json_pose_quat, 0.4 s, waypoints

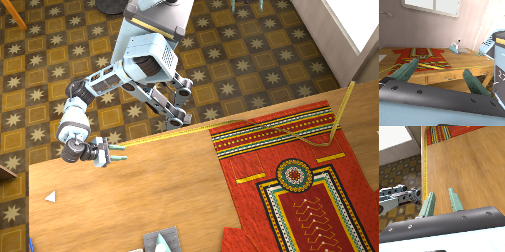R 16 -595 115, 65 36 -67, 46 -89 -4, 34. L 416 110 288, 13 -99 -7, -99 -12 -12, 110. Camera 463 -1029 1319, -15 45 -88, 98 21 -6
{"right": {"position": [0.016, -0.595, 0.115], "rotation": [0.113, -0.889, -0.207, -0.392], "gripper": 0.034}, "left": {"position": [0.416, 0.110, 0.288], "rotation": [0.420, 0.519, -0.515, 0.538], "gripper": 0.110}}

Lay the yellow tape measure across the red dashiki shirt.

{"right": {"position": [-0.084, -0.606, 0.105], "rotation": [0.140, -0.859, -0.303, -0.389]}, "left": {"position": [0.417, 0.111, 0.290], "rotation": [0.420, 0.520, -0.515, 0.538]}}
